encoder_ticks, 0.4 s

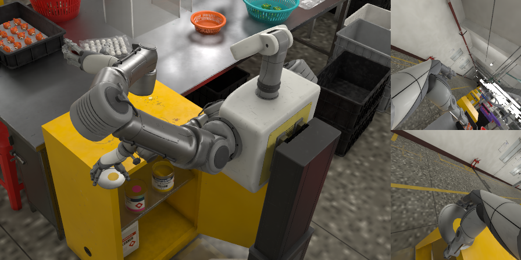R joints 45 -1 -72 81 21 -59 39, 521 245 426, -3 2 -100, 64 77 0, 104, tips 8 -14 131, 25 113 135, 7 111 135, -11 111 131. L joints -17 131 48 140 -141 75 9, 538 268 1039, 90 -42 -7, -43 -89 -13, 104, tips 9 10 133, 25 -112 135, 7 -113 135, -11 -113 131. Torso joints 872. Camera -510 966 1797, 49 -57 -66, -73 -68 5
2556,2042,1233,2965,2286,1372,2488,104,8,-14,131,25,113,135,7,111,135,-11,111,131,1856,3542,2594,3644,439,2902,2147,104,9,10,133,25,-112,135,7,-113,135,-11,-113,131,872

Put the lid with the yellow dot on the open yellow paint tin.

2556,2041,1233,2964,2286,1372,2488,94,8,-5,135,25,110,135,7,112,135,-11,108,132,1855,3542,2593,3644,438,2902,2147,104,9,10,133,25,-112,135,7,-113,135,-11,-113,131,872
